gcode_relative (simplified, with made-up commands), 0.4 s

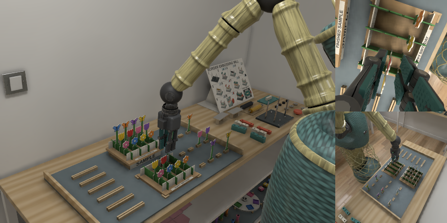R 657 -165 171, 1 1 -100, -99 17 -1, 24. Base. Camera 53 749 833, 50 -75 -42, -82 -57 5

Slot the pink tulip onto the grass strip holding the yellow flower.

G91 G1 X4.0 Y-83.3 Z15.2 A-0.2 B0.3 C0.0 S24.0
